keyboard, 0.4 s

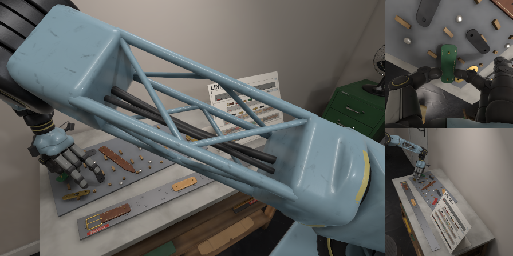R -403 583 494, 15 98 -12, 94 -17 -28, 24, tips 0 -26 158, 30 108 170, 0 21 160, -30 100 175. Camera 633, 3 59 81, 100 -6 0

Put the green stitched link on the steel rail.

> d67 r20 w7 i1 e7 x15 index 0 -4 3
